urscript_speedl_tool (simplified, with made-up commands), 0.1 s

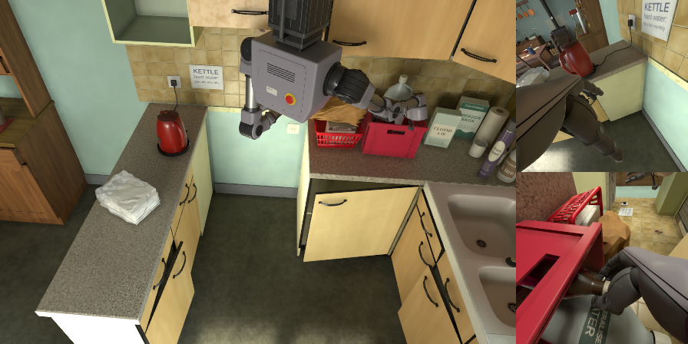R 753 1105 1637, 25 57 78, -95 0 30, 27, tips 14 25 124, 22 68 126, 5 65 125, -12 60 121, -31 61 110. L 38 1137 1668, 5 96 28, 100 -4 -2, 96, tips 15 12 123, 26 -105 124, 5 -106 125, -16 -106 122, -40 -102 103. Base. Camera 1356, 1 69 72, 100 -2 0

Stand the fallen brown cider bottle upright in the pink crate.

right: speedl(in_tool([0.007, -0.003, -0.076, 0.00, 0.00, 0.00]), a=5)
right: rq_move(151)
right: set_thumb([0.003, -0.040, 0.001])
right: set_index([0.005, 0.030, 0.000])
right: set_middle([0.000, 0.036, 0.000])
right: set_ring([-0.006, 0.039, 0.000])
right: set_little([-0.011, 0.061, 0.000])
left: speedl(in_tool([0.000, 0.000, 0.000, 0.00, 0.00, 0.00]), a=5)
left: rq_move(0)
left: set_thumb([0.000, 0.000, 0.000])
left: set_index([0.000, 0.000, 0.000])
left: set_middle([0.000, 0.000, 0.000])
left: set_ring([0.000, 0.000, 0.000])
left: set_little([0.000, 0.000, 0.000])
set_base([0.000, 0.000, 0.00])
